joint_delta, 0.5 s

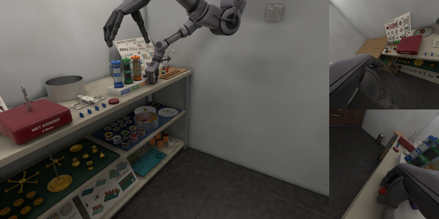R joints -18 22 81 59 -40 -62, 289 -355 836, -1 0 -100, 82 57 -1, 24, tips 15 28 124, 22 66 126, 5 67 125, -11 40 66, -27 38 59. L joints 19 3 107 3 -89 1, 553 285 1184, 0 0 -100, -100 0 0, 96, tips 15 12 123, 26 -105 124, 5 -106 125, -16 -106 122, -40 -102 103. Torso joints 716. Base. Camera 672 936 1252, -30 -85 -42, -94 35 -3

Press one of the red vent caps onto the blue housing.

R500500500498499501476t501513497i500491498m500493498r500500495l500500497 B500500500
